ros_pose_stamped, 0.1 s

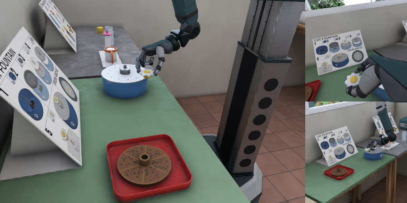R 440 211 140, 29 73 -62, 93 -37 0, 29, tips 14 16 124, 14 75 125, 6 45 63. Camera 520 976 465, -12 -86 -50, -99 11 4
pose: {position: {x: 0.4402, y: 0.2115, z: 0.1401}, orientation: {x: -0.747, y: -0.504, z: -0.358, w: 0.244}}
gripper: {position: 0.0287}
thumb: {thumb_x: 0.0139, thumb_y: 0.0163, thumb_z: 0.1243}
index: {index_x: 0.0137, index_y: 0.0753, index_z: 0.1250}
middle: {middle_x: 0.0063, middle_y: 0.0445, middle_z: 0.0632}

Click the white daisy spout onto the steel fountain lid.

pose: {position: {x: 0.4676, y: 0.1595, z: 0.1524}, orientation: {x: -0.778, y: -0.455, z: -0.374, w: 0.218}}
gripper: {position: 0.0132}
thumb: {thumb_x: 0.0172, thumb_y: 0.0522, thumb_z: 0.1133}
index: {index_x: 0.0192, index_y: 0.0406, index_z: 0.1133}
middle: {middle_x: 0.0063, middle_y: 0.0446, middle_z: 0.0631}
